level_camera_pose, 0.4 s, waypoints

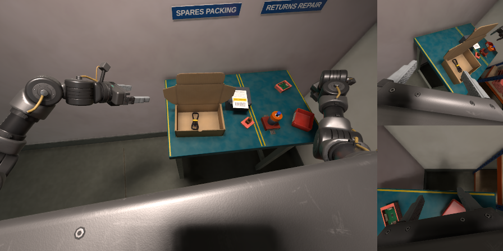R 654 659 508, 43 89 16, 35 0 -94, 81. L -208 515 439, 59 63 51, 75 -17 -64, 110. Base. Camera 742, 0 87 49, 100 0 0
R664665377543589516535500406081 L448629360559563551575483436110 B500500500

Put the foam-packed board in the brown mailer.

R663665377 B550503566
